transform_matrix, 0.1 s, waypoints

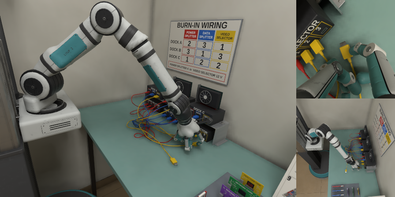R 619 -336 823, 49 -6 -87, -86 11 -49, 39, tips 0 28 99, 23 -7 147, 16 22 108, -16 22 108, -23 -8 147. Base. Camera 16 -758 1305, 56 75 -36, 81 -58 6
matrix: -0.126 -0.863 0.489 0.619 -0.992 0.114 -0.055 -0.336 -0.008 -0.492 -0.871 0.823; gripper: 0.039; thumb: 0.000 0.028 0.099; index: 0.023 -0.007 0.147; middle: 0.016 0.022 0.108; ring: -0.016 0.022 0.108; little: -0.023 -0.008 0.147
base: 0.000 0.000 0.000

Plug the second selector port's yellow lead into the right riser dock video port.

matrix: -0.279 -0.871 0.404 0.616 -0.960 0.251 -0.121 -0.338 0.003 -0.422 -0.907 0.823; gripper: 0.038; thumb: 0.000 0.028 0.100; index: 0.024 -0.007 0.147
base: 0.000 0.001 0.000
